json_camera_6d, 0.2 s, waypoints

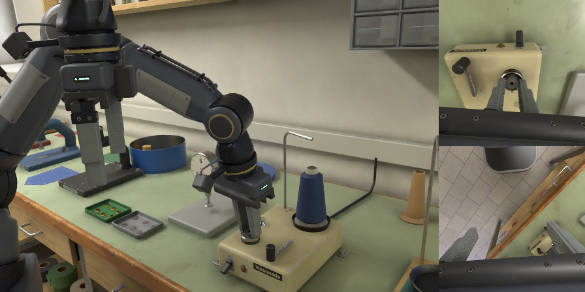R -142 15 481, 5 96 29, -6 -29 96, 110. L 57 154 716, 18 90 40, -66 -19 73, 20. Camera 1307, -5 -96 -29
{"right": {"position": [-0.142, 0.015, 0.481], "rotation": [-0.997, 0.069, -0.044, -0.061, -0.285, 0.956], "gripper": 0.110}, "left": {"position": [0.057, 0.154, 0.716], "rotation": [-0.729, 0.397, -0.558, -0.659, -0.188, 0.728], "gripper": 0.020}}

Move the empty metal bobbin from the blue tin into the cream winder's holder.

{"right": {"position": [-0.141, 0.015, 0.482], "rotation": [-0.997, 0.070, -0.043, -0.061, -0.286, 0.956], "gripper": 0.110}, "left": {"position": [0.057, 0.154, 0.716], "rotation": [-0.723, 0.396, -0.566, -0.666, -0.185, 0.722], "gripper": 0.038}}
